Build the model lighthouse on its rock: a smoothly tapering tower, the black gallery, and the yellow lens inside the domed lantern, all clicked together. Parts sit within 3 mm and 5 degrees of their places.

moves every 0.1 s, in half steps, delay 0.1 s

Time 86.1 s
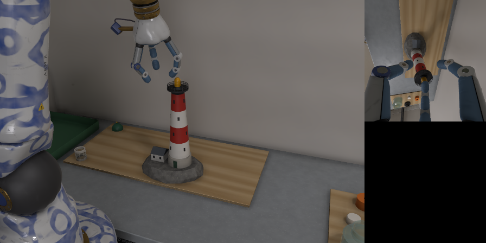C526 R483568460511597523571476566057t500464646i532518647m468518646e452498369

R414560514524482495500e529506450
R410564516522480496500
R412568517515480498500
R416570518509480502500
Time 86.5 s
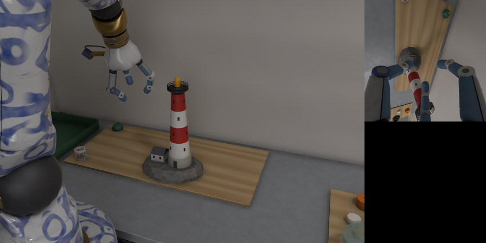C526 R468579463511592537562464570057t500463646i532518647m468518646e455498363

R419572518502480504500
R419574518494478503500
R422570518489480503500e381498575
R430562518485484502500e352512580
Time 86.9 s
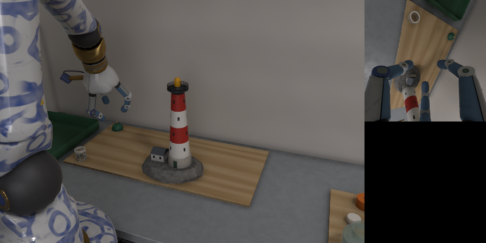C526 R450595467504593537551466579057t500463646i532518647m468518646e446497372

R435562522482484502500
R432570522479484502500
R429574519479486502500
R429572516482488502500
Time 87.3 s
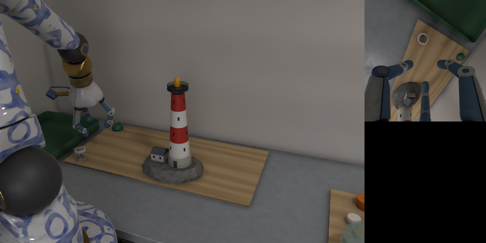C526 R435609471500597523542479588057t500463646i532518647m468518646e419502389

R440564513487492502500
R458550511493494502500e457534536
R473534506e468524520
R487518502e481512509
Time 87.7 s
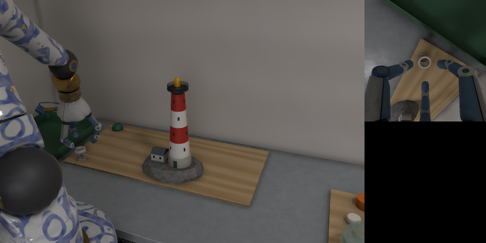C526 R424622474498599515538487592057t500463646i532518647m468518646e407511402

R497508500e489506503
hold
hold
hold
hold
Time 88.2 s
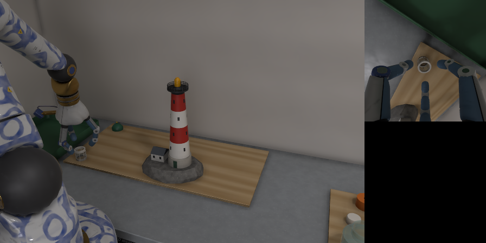C526 R423624474498599515537487592057t500463646i532518647m468518646e404513403

R501514501t500502500i497498500m502499500
R500528503t500504500i495497500m504498500
R500530503e483518519
R501524501t500504500i495497500m504498500e481518512
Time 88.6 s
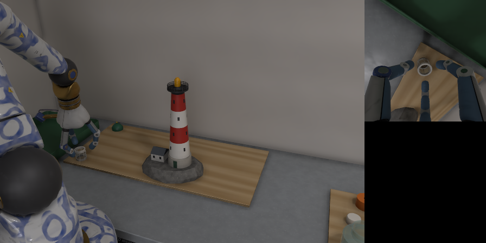C526 R423628475498599515537487592051t500466646i528516647m471517646e403514405

R501516499t500504500i495497500m504498500
R500508500t500504500i495497500m504498500
R500502500t500504500i495497500m504498500
Rt500504501i495497500m504498501
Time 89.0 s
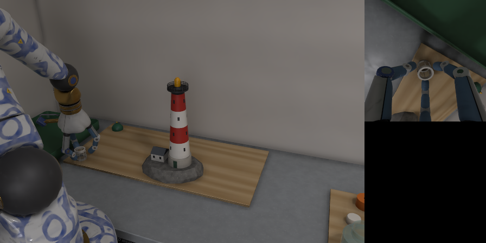C526 R423631475498599515537487592039t500472646i522513647m476514646e401517407

Rt500504501i495497500m504498501
Rt500504500i495497500m504497500
Rt500506500i495497500m505496500
Rt500501499i499500499m505497499
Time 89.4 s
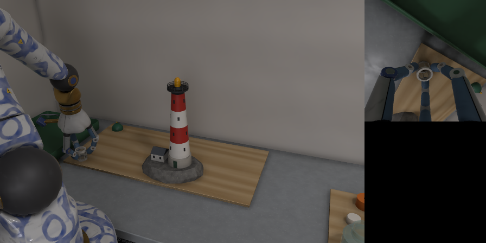C526 R423631475498599515537487592030t500476647i518511648m479512647e401517407

Rt500506497i492495495m508495496
Rt500517492i479487487m521488488
Rt500521490i475485484m524486484
Ri476487485m524486485
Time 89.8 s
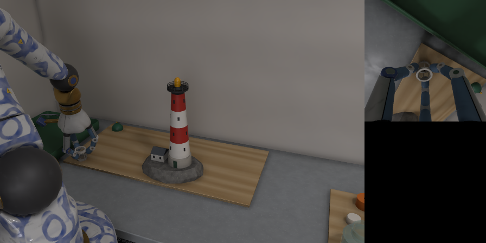C526 R423631475498599515537487592026t500477646i516509646m482511646e401517407

R501498499i477487486m523486486
R507480498
R514460496503502500500
R529438494507504501500
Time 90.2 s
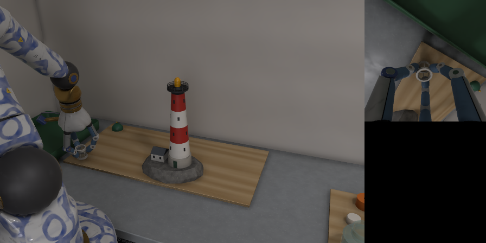C526 R424626474498599516538486591026t500477646i516509646m482511646e402515405

R543426491513506501500
R555418487521508500500t500521490i475486485m524485485
R559418486527510500500t500524488i472484482m527483482
R553432486527510500500t500526486i470483479m530482479
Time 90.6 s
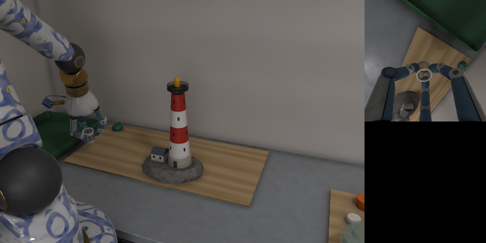C526 R433612472498596528542476587026t500477646i516509646m482511646e409507395

R542448489524508497500t500528485i469482477m531481477e569464433
R535456491521508498500e563474439
R538454491520508499500e534484444
R543452488515510498500e489496452
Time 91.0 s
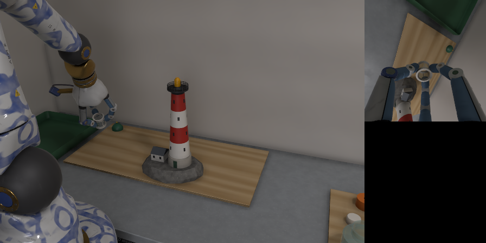C526 R444600470500589545548460578025t500477646i516509646m482511646e425498377

R546448488514512496500e465502455
R555438487512514495500
R567428485507516495500
R576424485497518497500
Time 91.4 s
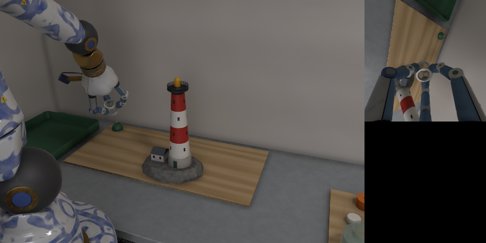C526 R456587467507585552554453570025t500477646i516509646m482511646e417499369

R579424485490518499500
R581426485480516501500
R580430486472514504500
R583436486467514510500
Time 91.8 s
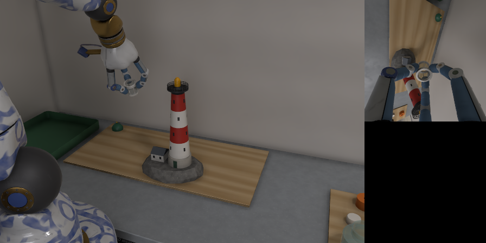C526 R472572463511591539562463569025t500477646i516509646m482511646e420499373

R584440484465514512500
R586442483469512510500
R587446481475510510500
R579460485482506508500
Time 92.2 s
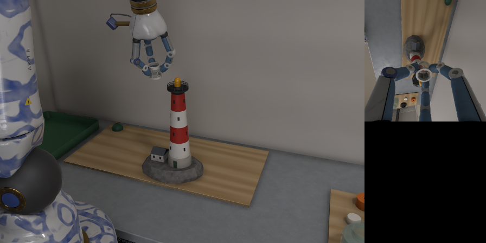C526 R490559459505598517570484569025t500477646i516509646m482511646e451498375

R563480487490504505500
R541496491
R521504495m531480477
R507508498
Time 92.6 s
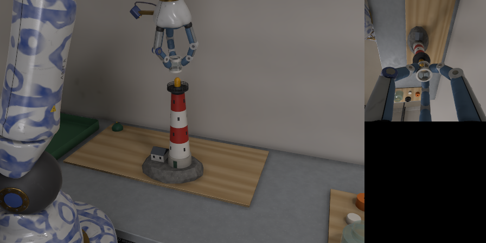C526 R500558456503599513572489568025t500477646i516509646m482511646e461500375

hold
R500502500
Rt500525487i472484481m528481480
Rt500520491i478487487m522484486
hold
